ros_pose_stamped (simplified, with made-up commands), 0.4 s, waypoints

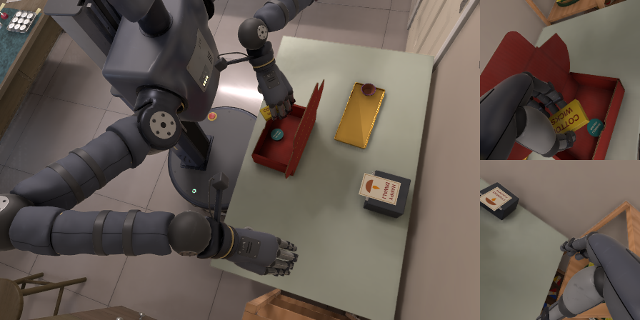R 360 -425 266, 1 8 -100, 100 -9 1, 96, tips 15 -12 123, 21 106 124, 4 106 125, -13 107 122, -28 104 102. L 307 -48 164, 1 -2 -100, -58 81 -2, 33, tips 15 -20 124, 22 -68 125, 4 -68 125, -13 -67 122, -27 -64 110. Base. Camera 437 -483 989, -22 31 -93, 97 19 -16
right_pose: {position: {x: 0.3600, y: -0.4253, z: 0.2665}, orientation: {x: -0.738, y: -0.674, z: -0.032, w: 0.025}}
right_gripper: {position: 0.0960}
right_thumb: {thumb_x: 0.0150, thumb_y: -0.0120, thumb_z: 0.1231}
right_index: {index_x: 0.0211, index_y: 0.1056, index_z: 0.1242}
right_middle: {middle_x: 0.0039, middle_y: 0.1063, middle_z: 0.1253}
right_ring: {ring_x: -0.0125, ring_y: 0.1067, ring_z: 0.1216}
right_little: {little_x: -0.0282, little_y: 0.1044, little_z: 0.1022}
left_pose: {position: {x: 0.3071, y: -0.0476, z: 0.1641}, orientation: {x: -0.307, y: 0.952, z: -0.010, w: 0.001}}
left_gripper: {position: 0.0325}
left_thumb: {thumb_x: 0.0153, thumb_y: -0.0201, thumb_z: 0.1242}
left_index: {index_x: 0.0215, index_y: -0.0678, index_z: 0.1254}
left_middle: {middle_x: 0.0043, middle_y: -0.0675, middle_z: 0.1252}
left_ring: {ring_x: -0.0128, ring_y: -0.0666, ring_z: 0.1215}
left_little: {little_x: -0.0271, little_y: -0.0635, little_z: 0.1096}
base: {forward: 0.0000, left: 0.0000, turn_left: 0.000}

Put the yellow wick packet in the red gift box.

right_pose: {position: {x: 0.3600, y: -0.4252, z: 0.2665}, orientation: {x: -0.738, y: -0.674, z: -0.033, w: 0.025}}
left_pose: {position: {x: 0.3226, y: -0.0967, z: 0.0845}, orientation: {x: -0.400, y: 0.917, z: -0.011, w: 0.005}}
left_gripper: {position: 0.0177}
left_thumb: {thumb_x: 0.0148, thumb_y: -0.0342, thumb_z: 0.1213}
left_index: {index_x: 0.0212, index_y: -0.0597, index_z: 0.1234}
left_middle: {middle_x: 0.0041, middle_y: -0.0640, middle_z: 0.1239}
left_ring: {ring_x: -0.0124, ring_y: -0.0645, ring_z: 0.1210}
left_little: {little_x: -0.0279, little_y: -0.0640, little_z: 0.1096}
